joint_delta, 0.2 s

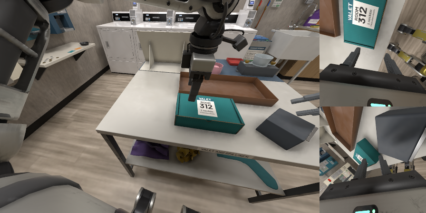R joints 116 64 -123 74 -34 72 26, 509 -333 148, 17 67 -72, -43 -61 -66, 34. L joints 126 14 -109 92 -59 80 -12, 424 19 197, 7 1 -100, -99 -14 -7, 70. Torso joints 318. Base. Camera 118 26 395, 69 23 -69, 32 -95 0

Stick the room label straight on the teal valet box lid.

R512427494426384555579500 L499501499501499498500500 B500500500
